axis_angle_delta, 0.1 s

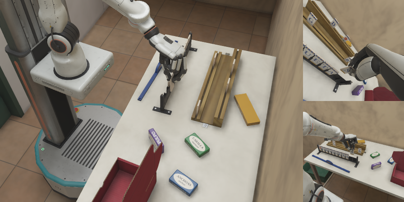R 559 60 157, 16 -31 -94, 98 16 11, 1, tips 22 53 176, 34 76 178, 10 76 178, -14 58 83, -30 58 75. Base. Camera 934 -836 1118, -31 58 -75, 89 45 -2

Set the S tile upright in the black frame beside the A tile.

position: -2.0 -0.4 -0.3; rotation: -0.22 0.94 -0.28 0.9; gripper: 0.0; thumb: 0.1 1.5 -0.5; index: -0.2 -0.7 -0.3; middle: -0.1 -0.7 -0.4; ring: -0.1 0.1 -0.3; little: 0.0 0.1 -0.2
base: 0.0 0.0 0.0
